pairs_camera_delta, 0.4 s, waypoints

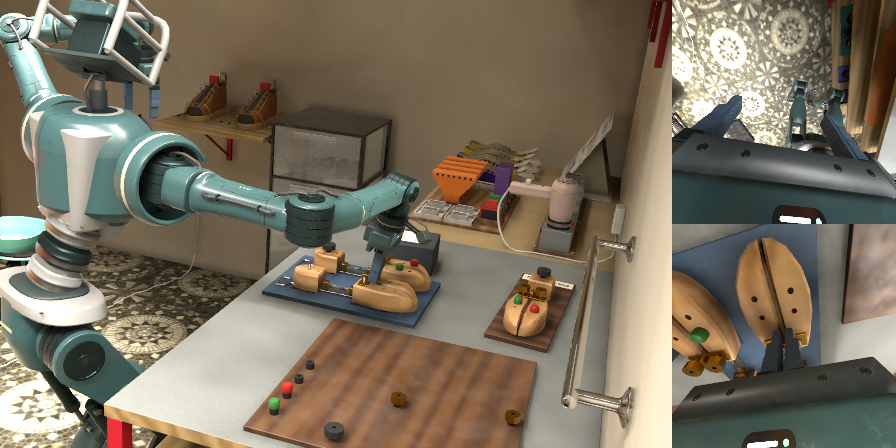R 84 114 1705, -24 90 37, -35 28 -89, 5. L -502 -295 2020, -7 94 32, 69 28 -66, 110. Base. Camera 728, 7 -94 -32

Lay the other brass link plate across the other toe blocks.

R: position x=+0 y=+1 z=+0 rotation rx=-0.1 ry=+0.0 rz=+0.0 grip=+15 | L: position x=+0 y=+0 z=+0 | base forward=+0 left=+0 turn_left=+0.0
